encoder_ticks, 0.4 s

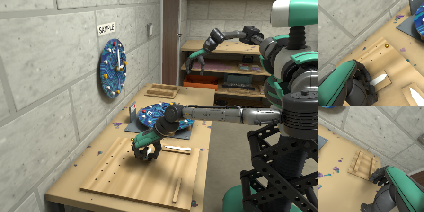R joints 123 66 -100 129 -111 86 -102, 469 -214 155, -1 0 -100, 96 -27 -1, 60, tips 15 9 124, 21 84 126, 4 85 125, -12 85 121, -28 87 109. L joints 118 77 -122 98 74 -43 31, 559 411 15, 0 0 -100, -100 -3 0, 2, tips 18 -34 106, 18 -59 107, 7 -43 71, -9 -40 63, -21 -39 56. Torso joints 216. Base. Camera 349 1050 528, 23 -88 -42, -97 -25 0
3448,2800,908,3514,788,3022,890,60,15,9,124,21,84,126,4,85,125,-12,85,121,-28,87,109,3391,2928,665,3165,2887,1558,2396,2,18,-34,106,18,-59,107,7,-43,71,-9,-40,63,-21,-39,56,216,0,0,2048

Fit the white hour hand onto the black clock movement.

3448,2801,908,3515,788,3022,889,60,15,9,124,21,84,126,4,85,125,-13,85,122,-27,87,109,3422,2939,702,3179,2912,1491,2375,0,18,-41,103,19,-52,105,7,-43,67,-10,-40,59,-21,-39,54,216,0,0,2048
